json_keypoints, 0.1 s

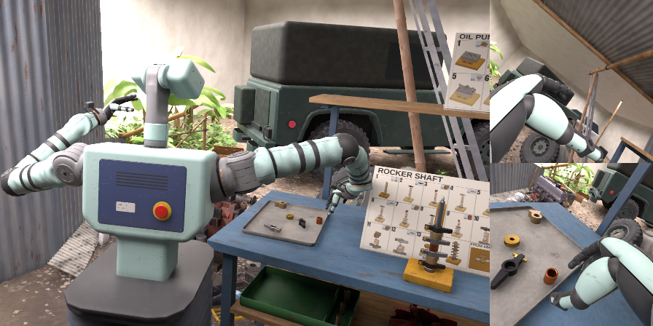R 514 -508 73, 1 39 -92, 99 11 6, 28, tips 12 11 104, 13 67 106, 5 37 62. L 482 254 430, 22 -96 15, -89 -26 -37, 81, tips 13 10 103, 18 -89 104, 3 -89 105. Base. Camera -983 -384 633, 96 13 -26, 15 -99 5
{"right": {"points": [512.6, -554.5, 183.3, 490.0, -510.5, 71.4, 537.7, -505.1, 74.2], "thumb": [12.3, 11.3, 104.4], "index": [12.5, 67.3, 105.6], "middle": [5.2, 36.7, 62.1]}, "left": {"points": [456.0, 369.5, 412.1, 437.0, 240.7, 411.5, 526.9, 266.6, 448.5], "thumb": [12.7, 10.3, 103.3], "index": [17.8, -89.0, 104.3], "middle": [3.4, -89.5, 105.3]}, "base": [0.0, 0.0, 0.000]}

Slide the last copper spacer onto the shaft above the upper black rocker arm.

{"right": {"points": [536.5, -549.6, 175.4, 508.6, -505.2, 64.8, 556.5, -500.5, 65.0], "thumb": [12.4, 11.4, 104.4], "index": [12.5, 68.0, 105.1], "middle": [4.9, 36.5, 62.3]}, "left": {"points": [457.4, 369.4, 411.6, 438.3, 240.7, 411.1, 528.2, 266.5, 448.0]}, "base": [0.2, 0.0, 0.000]}
